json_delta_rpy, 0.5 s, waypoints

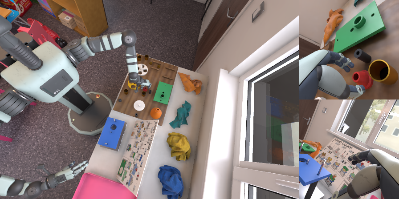R 477 -245 977, 2 67 -74, 66 55 51, 81, tips 13 -11 103, 20 89 104, 5 90 105, -8 33 56. L 428 425 792, 0 0 -100, -62 -79 0, 40, tips 13 -13 104, 20 -66 105, 5 -66 105, -8 -34 56. Base. Camera 677 -5 1829, -14 33 -93, 79 60 10

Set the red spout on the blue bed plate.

{"right": {"position": {"x": 0.0, "y": -0.1, "z": -0.1}, "thumb": {"thumb_x": -0.1, "thumb_y": 0.3, "thumb_z": 0.1}, "index": {"index_x": 0.1, "index_y": 0.1, "index_z": 0.0}, "middle": {"middle_x": 0.1, "middle_y": 0.0, "middle_z": 0.0}, "ring": {"ring_x": 0.0, "ring_y": 0.3, "ring_z": 0.3}}, "left": {"position": {"x": -0.9, "y": 0.5, "z": -18.5}, "rotation": {"roll": -0.1, "pitch": 0.0, "yaw": 0.0}, "thumb": {"thumb_x": 0.1, "thumb_y": 0.1, "thumb_z": 0.0}, "index": {"index_x": -0.2, "index_y": -0.4, "index_z": 0.0}, "middle": {"middle_x": 0.8, "middle_y": 0.4, "middle_z": 0.0}, "ring": {"ring_x": 0.4, "ring_y": 0.1, "ring_z": -0.2}}, "base": {"forward": 0.0, "left": -0.2, "turn_left": 0.0}}
